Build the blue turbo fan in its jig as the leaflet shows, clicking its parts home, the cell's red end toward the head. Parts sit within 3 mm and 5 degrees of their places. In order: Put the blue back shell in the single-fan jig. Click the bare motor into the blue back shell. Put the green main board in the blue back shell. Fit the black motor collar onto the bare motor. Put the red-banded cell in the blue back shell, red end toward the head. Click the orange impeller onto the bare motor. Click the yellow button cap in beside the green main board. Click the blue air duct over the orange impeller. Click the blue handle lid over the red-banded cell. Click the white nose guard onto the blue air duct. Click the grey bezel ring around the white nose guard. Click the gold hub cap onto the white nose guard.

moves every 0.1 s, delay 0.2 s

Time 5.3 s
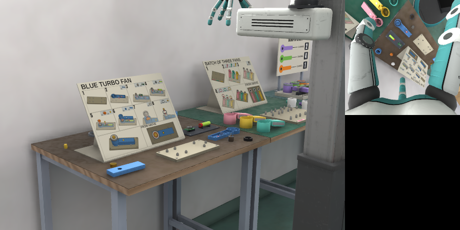C514 R556509695500600500420500440158t500410647i613463629m553573647r447573647l387463629e587388618

B549528500
B546527500
B543525500
B539522500
B535520500
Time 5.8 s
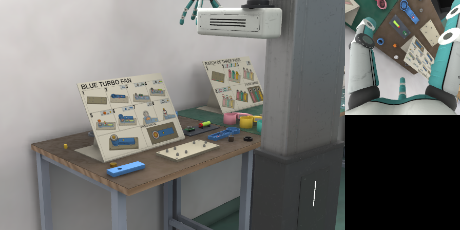C514 R528509707500600500420500440158t500410647i613463629m553573647r447573647l387463629e560388629

B530518500
B526515500
B520511500
R502499500 B514508500
B508505500
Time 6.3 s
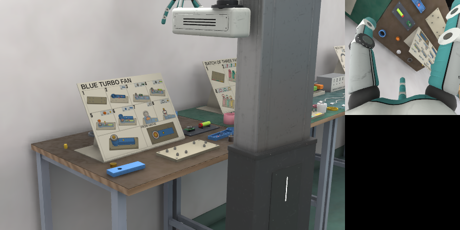C514 R511509714500600500420500440158t500410647i613463629m553573647r447573647l387463629e544388636

hold
hold
hold
hold
hold
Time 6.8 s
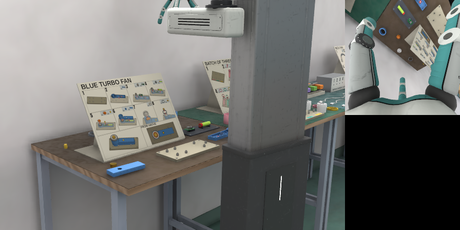C514 R510509715500600500420500440158t500410647i613463629m553573647r447573647l387463629e541388637

hold
hold
hold
R506510497500513500500t500503500m499498500r501498500
R511520495500526500500t500506500m497495500r503495500
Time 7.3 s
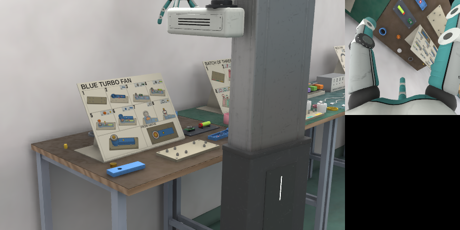C514 R509509715500600500420500440158t500410647i613463629m553573647r447573647l387463629e541388638

R513525495500531500500t500509500m495493500r505493500
R513525494500532500500t500510500m494492500r506492500
R513524494500532500500t500509500m494492500r506492500
R514524493501532500500t500507500m494492500r506492500
R514525493501532500500t500505500m494491500r506491500
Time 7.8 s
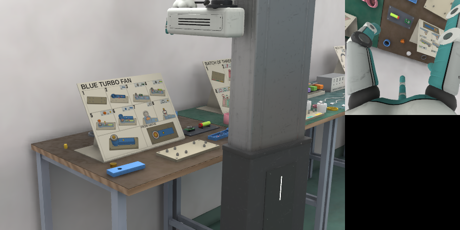C514 R515522713500600499400500491139t500423647i613463629m546563647r454563647l387463629e541390642

R513525493500532500500t500505500m494491500r507491500
R513525494500532500500t500506500m493491500r507491500
R513524494500532500500t500507500m493491500r507491500
R513524494500532500500t500508500m493491500r506491500
R513524494500532500500t500508500m493491500r506491500
